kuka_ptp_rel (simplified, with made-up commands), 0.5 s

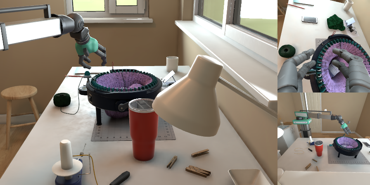R joints -58 208 208 8 -52 55, 588 902 238, 24 58 -78, 97 -8 23, 48, tips 18 -32 147, 18 32 147, -18 32 147, -18 -32 147. Torso joints 849. Camera 736 -436 580, 3 94 -34, 100 -3 0

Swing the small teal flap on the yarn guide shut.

PTP_REL {A1 -0.01, A2 0.2, A3 0.2, A4 -0.02, A5 -0.06, A6 0.02}
SET_torso({t1 -8.3})
